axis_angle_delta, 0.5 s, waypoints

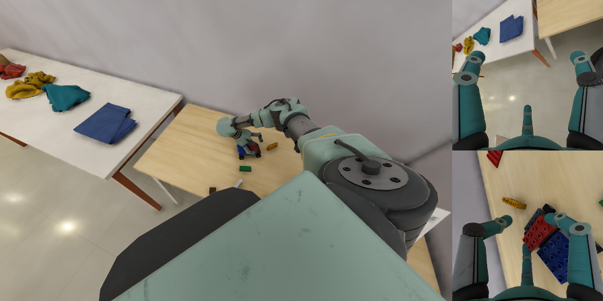R 441 -450 75, -27 -65 -71, 27 65 -71, 64, tips 0 -38 147, 36 19 147, -36 19 147. L 347 465 495, 66 -35 -66, -56 -82 -12, 142, tips 0 82 147, 71 -41 147, -71 -41 147. Base. Head -32 55. Camera 86 -37 757, 49 -31 -82, -53 -85 0

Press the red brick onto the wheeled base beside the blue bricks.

right position: 0.2 0.6 -0.4; rotation: -0.81 0.52 -0.26 2.0; gripper: 4.9; thumb: 0.0 0.0 0.0; index: -4.2 -0.7 -1.6; middle: 4.2 -0.6 -1.5
left position: 0.0 0.0 0.0; rotation: 0.60 -0.80 0.07 0.1
base: 0.0 0.0 0.0
